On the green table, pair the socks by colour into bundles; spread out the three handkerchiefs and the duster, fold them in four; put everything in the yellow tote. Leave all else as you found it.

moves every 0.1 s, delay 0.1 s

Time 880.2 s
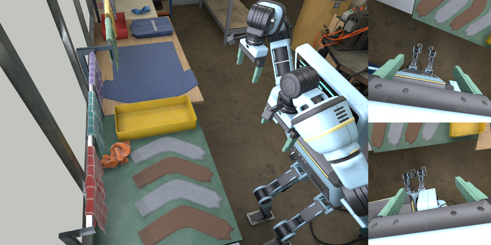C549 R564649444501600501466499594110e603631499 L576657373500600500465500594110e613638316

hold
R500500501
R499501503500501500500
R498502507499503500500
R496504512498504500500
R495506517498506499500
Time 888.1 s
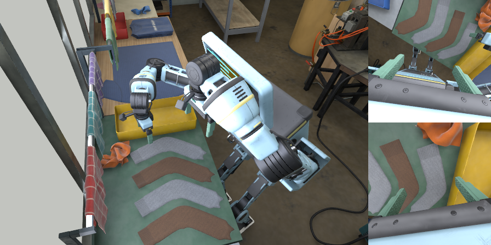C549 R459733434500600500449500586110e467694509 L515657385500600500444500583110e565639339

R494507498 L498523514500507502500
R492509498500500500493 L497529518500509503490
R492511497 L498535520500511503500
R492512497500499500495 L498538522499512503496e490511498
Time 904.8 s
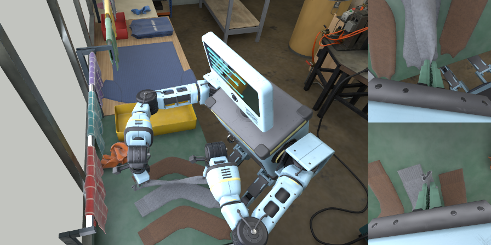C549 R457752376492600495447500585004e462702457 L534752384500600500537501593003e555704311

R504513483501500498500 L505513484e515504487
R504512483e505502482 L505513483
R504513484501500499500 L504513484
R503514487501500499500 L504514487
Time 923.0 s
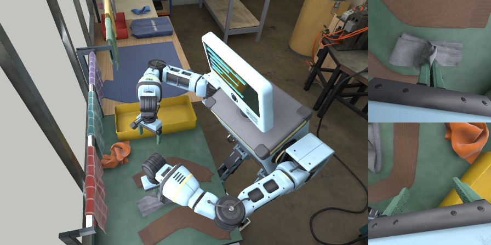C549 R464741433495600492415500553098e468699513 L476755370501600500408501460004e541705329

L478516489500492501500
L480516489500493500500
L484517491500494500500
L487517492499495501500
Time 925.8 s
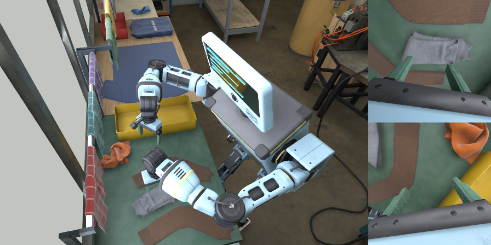C549 R464741433495600492415500553098e468699513 L479748374500600500406500465076e541702329

L516499510500503499500
L509500505
hold
hold
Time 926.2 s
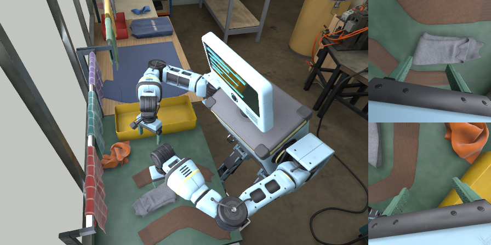C549 R464741433495600492415500553098e468699513 L485748378500600500405500469076e542702327

hold
L503504502500500500497
L507509504500499500489
L511514505
L513519505500499500490
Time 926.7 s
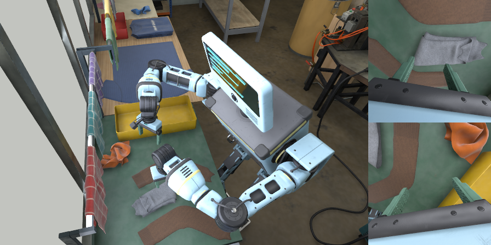C549 R464741433495600492415500553098e468699513 L486750379500600500405500468065e543703326

L514524505500498500500
L512527505
L509527504500499500500
L506524503
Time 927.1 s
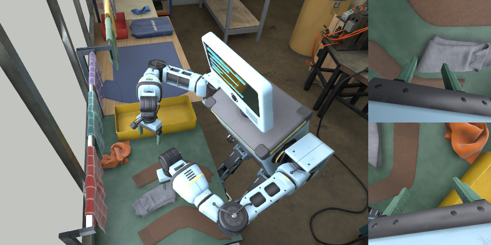C549 R464741433495600492415500553098e468699513 L492760381500600500406500466055e544709324

L503519501
L502515500500500500497
L501508500
L500502500
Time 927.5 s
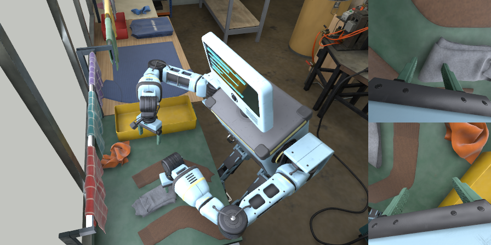C549 R464741433495600492415500553098e468699513 L493769382500600500406500466052e545714324

hold
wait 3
L500501500
L500502500
L500504500
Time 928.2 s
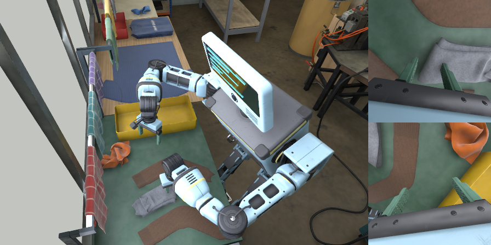C549 R464741433495600492415500553098e468699513 L493769382500600500406500466052e545714324

L500504500
L500504500
L500504500
L500504500
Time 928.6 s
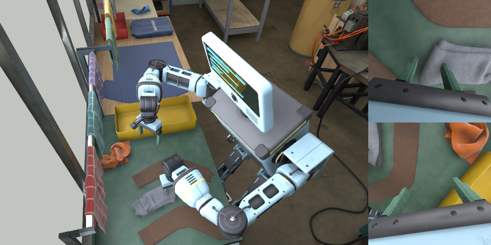C549 R464741433495600492415500553098e468699513 L493771382500600500406500466052e546715324

L500504500
hold
L500503500
hold
L500503500
L499503500500500500492
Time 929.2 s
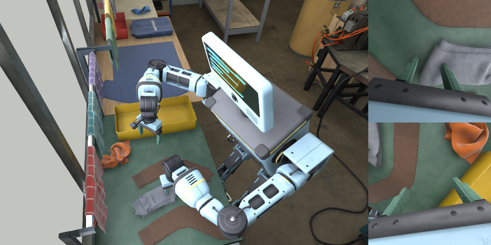C549 R464741433495600492415500553098e468699513 L493772382500600500406500466052e546715324

L497503499
L496503498501500499483
L497503498
L497503499500500499490
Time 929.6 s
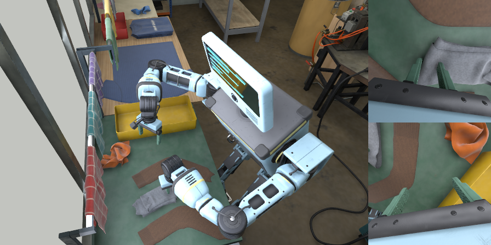C549 R464741433495600492415500553098e468699513 L492772381499600500406500466035e546715325

L496503498500500500490
L496504498500500499490
L496504498500500499490
L496503499500500499492
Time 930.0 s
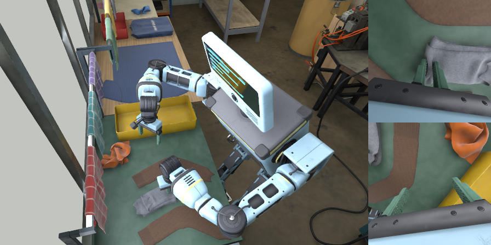C549 R464741433495600492415500553098e468699513 L490772381500600500406500466015e545715325

L496503498
R499500500 L496504497
L495504497
L496503498
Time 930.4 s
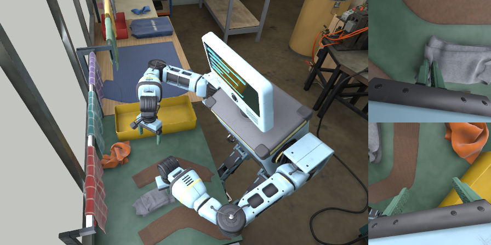C549 R464741433495600492415500553098e468699513 L489772380500600501406500466007e545715326

hold
hold
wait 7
L499498499
L499494499500499500500
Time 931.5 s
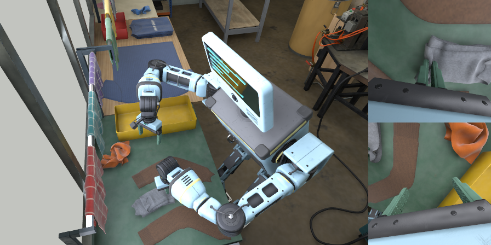C549 R464741433495600492415500553098e468699513 L488772380500600501406500466007e544715326

L498489498499498500500
L497483497499498500495
L495480497500498500500
L493481496500497500500
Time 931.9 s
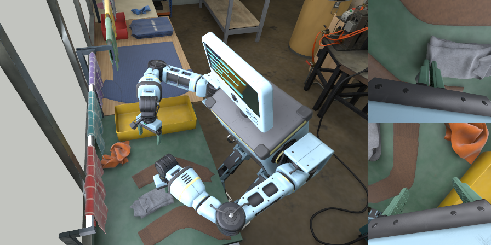C549 R464741433495600492415500553098e468699513 L487766379500600500407500463004e544712326

L491482495500495500500
L489483494500494500500
L486485492500494500500
L484486491500494500500
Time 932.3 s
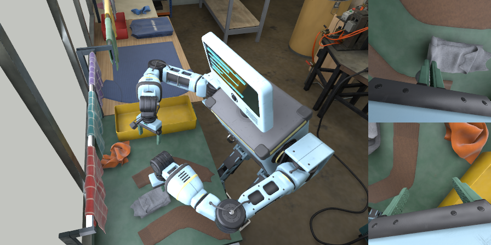C549 R464741433495600492415500553098e468699513 L483759377500600500409500457004e543708327

L483488491500494500500
L483490491500495500500
L486494492500496501500
L490496494500497501500
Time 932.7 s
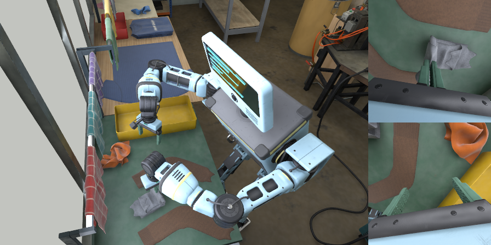C549 R464741433495600492415500553098e468699513 L475753372500600500414500450004e540704330

L495498497
hold
hold
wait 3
L497501497500499499500
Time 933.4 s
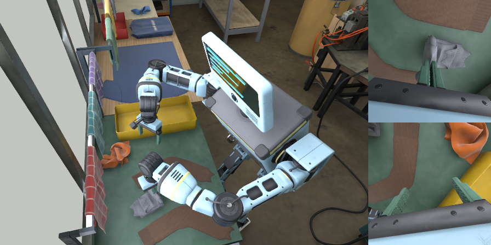C549 R464741433495600492415500553098e468699513 L473753371499600500415500448004e540704331

L493501495500498499500
L489502493500497500500
L486503491500496501500
L484505489500495500500
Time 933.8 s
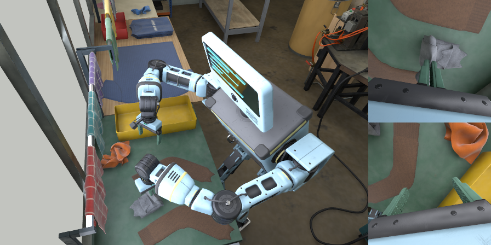C549 R464741433495600492415500553098e468699513 L470753369500600500416500445004e539703333

L483506489500494500500
L483507489500494500500
L484508490499495500500
L484510491499496500500
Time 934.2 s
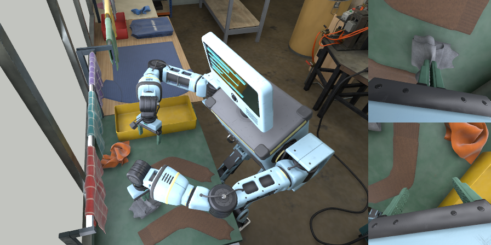C549 R464741433495600492415500553098e468699513 L463756364501600500421501439004e536704338

L484511491500496501500
L486512492500496501500
L489512493500497500500
L492510495500498500500
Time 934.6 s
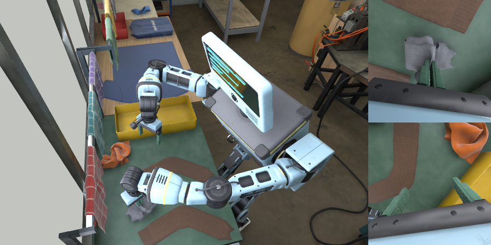C549 R464741433495600492415500553098e468699513 L457761360501600500425500434004e533704347

L495506497
L497503498499499501500
hold
hold
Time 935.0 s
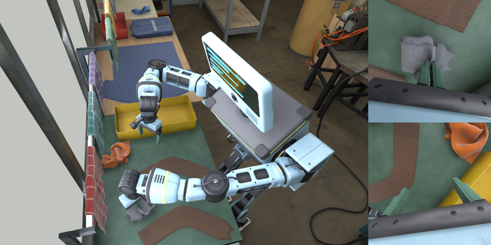C549 R464741433495600492415500553098e468699513 L455763359500600499426500433004e532705353

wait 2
L498501498499499502500
L495503497496499504500
L494505495494500507500
L492504495493500509517
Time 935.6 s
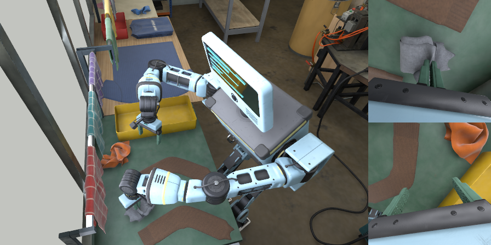C549 R464741433495600492415500553098e468699513 L454764358497600497426496433004e532706351

L493503494494500508500
L494501496495500506529
L496499496497500504500
L498496498499500502514
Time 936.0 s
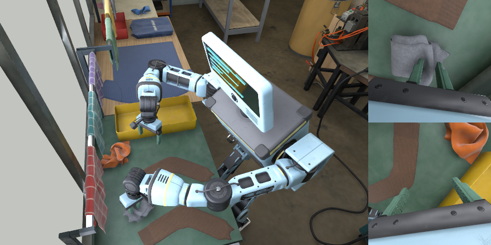C549 R464741433495600492415500553098e468699513 L451765356486598487427481434035e534706345

L501487499500501500500
L504477501501502498507
L507472501503504496500
L510474502504505495500
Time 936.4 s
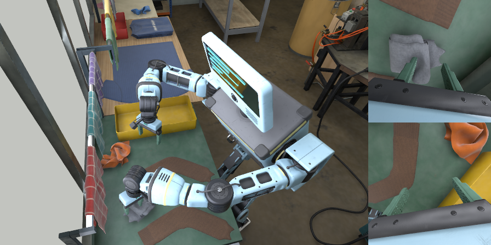C549 R464741433495600492415500553098e468699513 L451760355485598487427480435056e534704343

L514478500504506494500
L517482498505507493503
L519485496505507493500
L520488496504507494500
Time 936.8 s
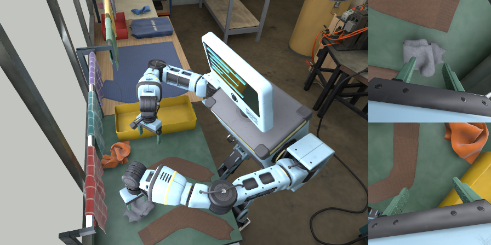C549 R464741433495600492415500553098e468699513 L456751356492599493421489440059e536699339

L517491497503505495500
L513494497503503496500
L507498498502502498500
hold
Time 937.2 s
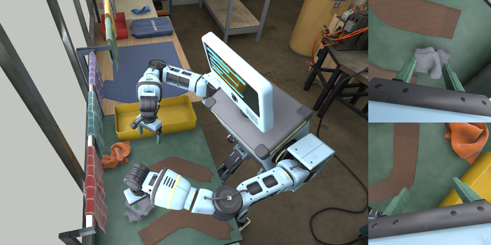C549 R464741433495600492415500553098e468699513 L464746354500600500415500447059e539698333

hold
hold
L505499498500503500500
R500500500500500500503 L511498494500507500500
R500500499 L518498490500511500500
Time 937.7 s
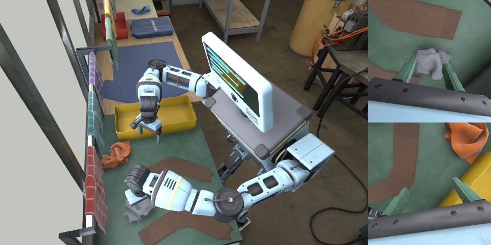C549 R464741433495600492415500553098e468699513 L465746354500600501414501450059e539698331

R500500498 L522497488500514500500
R500500497501501500500 L526497486500516500500
R500500496 L528497485500518500500
R500500494500501500500 L528498485500519499500
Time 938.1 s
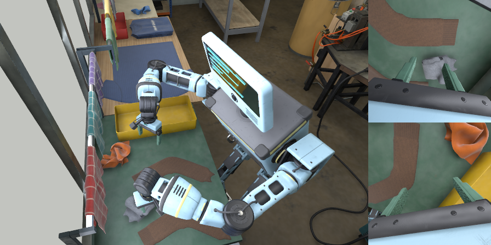C549 R464741433495600493416500554101e468699512 L475744349500600500405500468059e547698320

R500500493 L527498486500519499500
R499500493500501499503 L527499488500519500500
R499500493500502499500 L526499489500519500500
R499500492 L525499491500518499500
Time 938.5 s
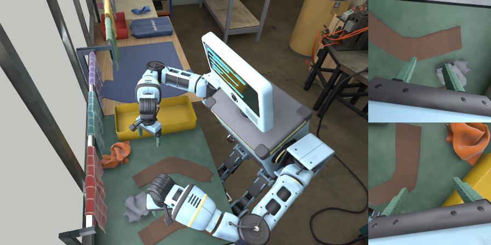C549 R464741430496600493416500555104e467699510 L487743343500600500400500496059e556699310

R499500491 L524499492500518499500
R499501491500501500500 L524500494500519500500
R499501490500502500500 L523500495500519500497
R499500488500502500503 L522500496500519500500
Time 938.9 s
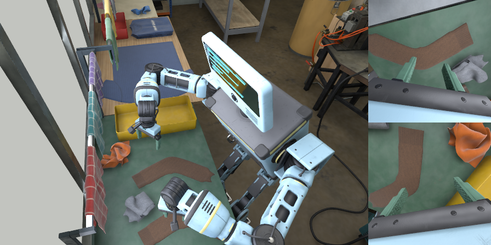C549 R463741426496600493417500556104e465699506 L497743339500600500403500524059e565700303

R499500486500502500500 L522501497500519499500
R498501484500503501500 L521502498500519499500
R498501481500503501500 L521503498500518500500
R498501479500503500500 L521503499500518500500
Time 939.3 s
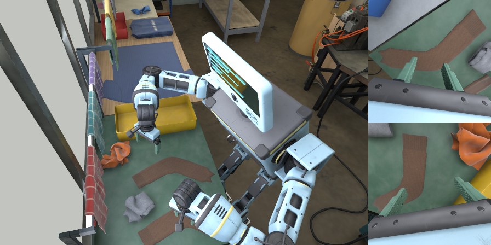C549 R463741420495600493420500559107e463699500 L507743338500600500414500551056e572700298

R497502477500503500500 L521504499500519499500
R497502476500503500500 L520504499500519499500
R497502476500503500500 L519504500500519500500
R497502475500502500500 L518504500500519500500
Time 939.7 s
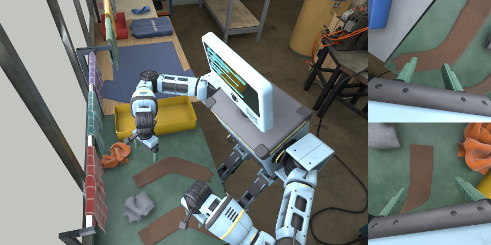C549 R462742410495600494422500563107e461700490 L516745338500600500432500573056e579702295

R498502474500502500503 L518505500500519500500
R498503475499503500500 L518505500500518499500
R498503475499503500500e499497477 L517505500500518499500
R498503476500503500500 L516505501500519500500
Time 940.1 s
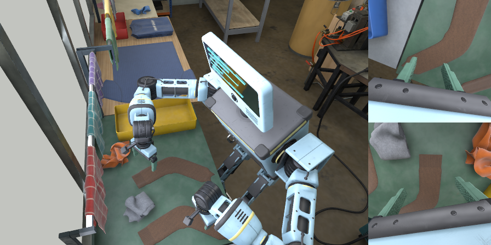C549 R461743399495600494425500566110e459700479 L524747338500600500455500589056e586703292

R499503476500503501500 L516505500500519500500
R499505476500503501500 L515505500500519500500
R499506476500502500500 L514506500500519500497
R500508475500502500500 L514507500500518500500e512499497
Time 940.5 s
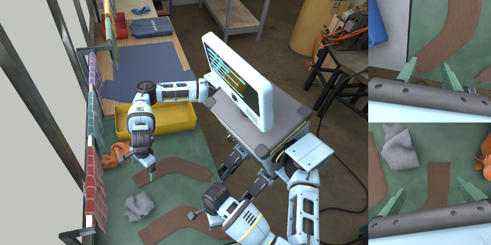C549 R460744389494600494428500569110e460699468 L531749338500600500483500598056e591704291

R500509475499503500500 L513507500500518499500
R500509474499503500500 L513507500500519499500
R500509474500503500500 L512507501500519500500
R500509476 L511507501500517500500
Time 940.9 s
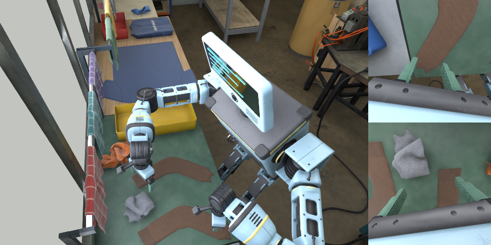C549 R460748378495600494431500572110e461701458 L537752338500600500511500599053e596705289

R500508479500502501500 L510507501500515500500
R500507484 L507506501500512500500
R501505488499502500500 L505504500500508500500
R500503494 L503502500500504500500
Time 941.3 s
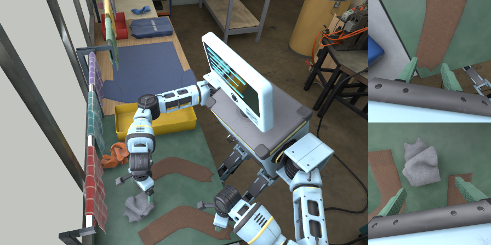C549 R461752369494600495433499574110e464702448 L541755339500600500533500594053e600706289

hold
hold
hold
R499503496501500500500
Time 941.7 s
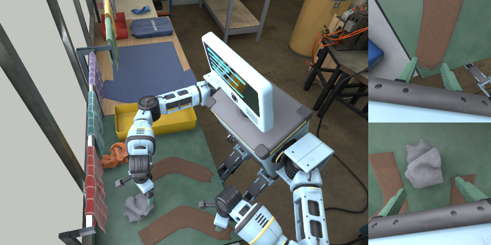C549 R461752367494600494434500575110e465703447 L542756339500600500537500593053e601707289

R498507492501501499500
R498513489501502498500
R497517488502503498500
R497521490502503498500
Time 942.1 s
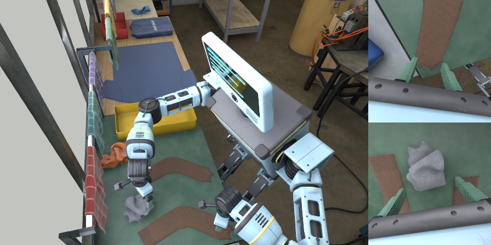C549 R460755364495600496435500576110e466704444 L542756339500600500537500593053e601707289

R498524494502503498500
R498524497502502498500
R499522498501501498500
R499517499501501499500
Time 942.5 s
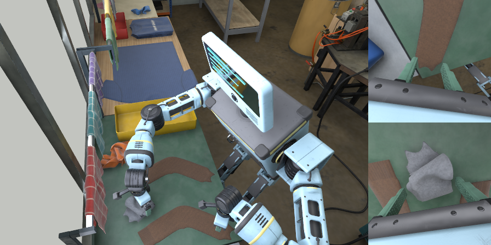C549 R459765361499600499438500579110e469708438 L542756339500600500537500593053e601707289

R500513500
R500507500
hold
hold
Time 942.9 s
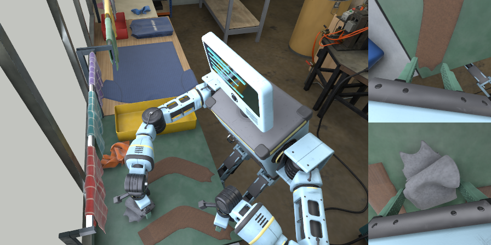C549 R459771361500600500439499579110e470711437 L542756339500600500537500593053e601707289

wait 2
R500500500
R500501500
R500502500
R500502500
R501502500
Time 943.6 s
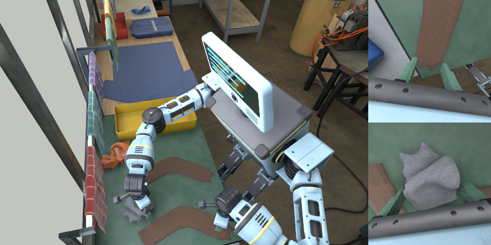C549 R459771361500600500439499579110e470711437 L542756339500600500537500593053e601707289

R501502500
R500502500
R499502500
R500502500500500500487
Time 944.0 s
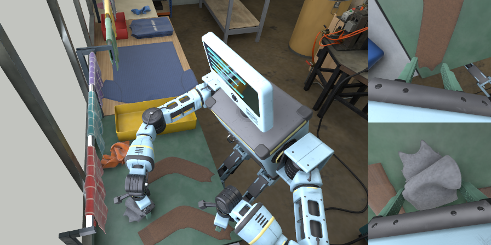C549 R459772361500600500439499579110e470712437 L542756339500600500537500593053e601707289

hold
hold
R500501500
R500501500500500500486
